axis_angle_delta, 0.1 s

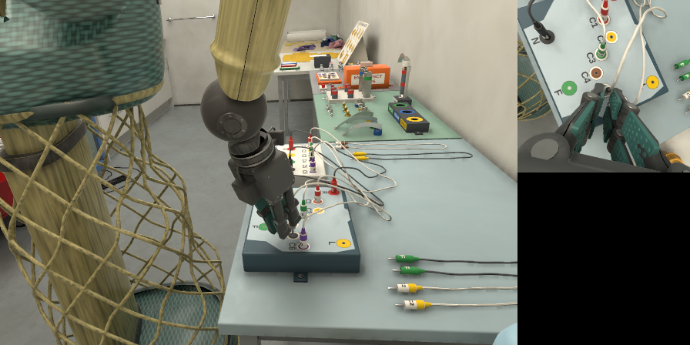R 384 -400 88, 29 21 -93, 59 -81 0, 11. Base. Camera 290 -896 424, 10 90 -43, 99 -15 -7

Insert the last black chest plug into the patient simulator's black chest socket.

position: 0.1 0.0 -0.5; rotation: 0.86 0.51 0.06 0.1; gripper: 0.0
base: 0.0 0.0 0.0
